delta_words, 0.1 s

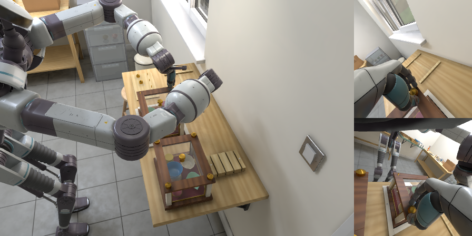R 34 899 963, 1 100 2, -88 0 48, 23, tips 21 36 153, 33 80 154, 9 80 154. L -27 898 1184, 2 100 -2, -4 -2 -100, 25, tips 22 -35 154, 34 -80 155, 9 -80 155. Base. Camera 1067, 1 70 72, 100 -1 0

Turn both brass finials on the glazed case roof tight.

R left 1 tipnear 1 ccw 10 close 1t500500500i500500500m500500500 L left 1 ccw 10 tipleft 1 close 1t500500500 B500500500
